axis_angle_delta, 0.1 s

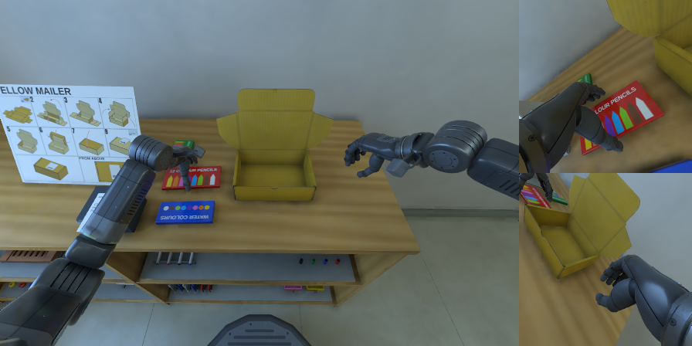R 485 -258 138, 15 9 -98, 86 49 17, 26, tips 15 26 124, 21 67 125, 4 68 126, -12 68 121, -28 70 109. L 560 223 26, 0 -7 -100, -100 -5 0, 96, tips 15 12 123, 21 -106 124, 4 -107 125, -13 -107 122, -28 -101 104. Base. Head 0 47. Camera 88 -1 571, 66 0 -75, 0 -100 0

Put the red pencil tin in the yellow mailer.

right position: 0.0 0.0 0.0; gripper: 2.6; thumb: -0.1 0.0 -0.1; index: -0.1 0.0 0.1; middle: 0.0 0.0 0.1; ring: 0.0 0.0 0.0; little: 0.0 0.0 0.0
left position: 0.0 0.0 -1.1; rotation: 0.33 -0.82 0.46 0.1; thumb: 0.0 0.0 0.0; middle: 0.0 0.0 -0.1; ring: 0.0 0.0 0.0; little: -0.1 -0.3 -0.1
